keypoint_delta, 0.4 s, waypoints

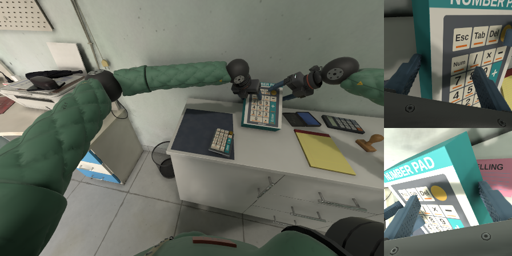R 417 325 566, -43 73 54, 83 55 -8, 83. L 296 344 567, 60 73 31, 73 -34 -60, 73. Camera 466, 0 70 71, 100 0 0

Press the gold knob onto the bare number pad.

R502496481499482509490480529 L501497483502491517512479520
